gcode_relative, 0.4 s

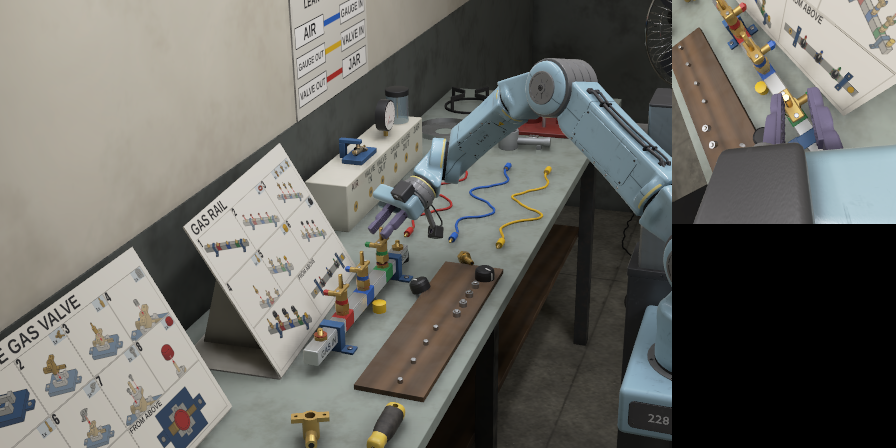R -122 -599 119, 78 -38 -50, -44 -90 0, 24. Base. Camera 1588 69 925, -84 -38 -39, -39 92 -5

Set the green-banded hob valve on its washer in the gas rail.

G91 G1 X-4.1 Y9.4 Z16.9 A5.9 B5.4 C-2.1 S57.8
